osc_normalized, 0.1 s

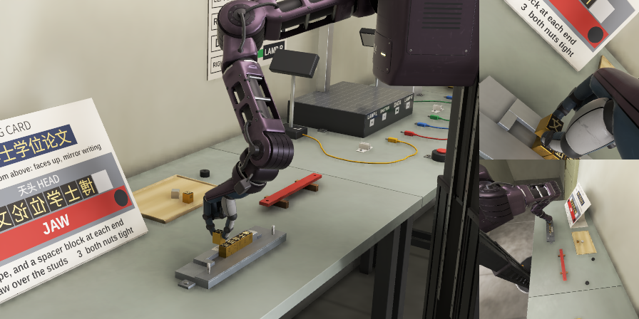R 406 24 870, 0 -1 -100, 78 -62 0, 5, tips 12 27 105, 13 53 105, 6 38 53, -8 35 47, -18 35 43. Base. Camera 489 1350 1448, -8 -95 -31, -100 8 3

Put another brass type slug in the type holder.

[0.003, 0.004, -0.009, 0.000, 0.000, 0.000, 1.00, 0.000, 0.000, 0.000, 0.000, 0.000, 0.000, 0.000, 0.000, 0.000, 0.000, 0.000, 0.000, 0.000, 0.000, 0.000, 0.000, 0.000, 0.000]
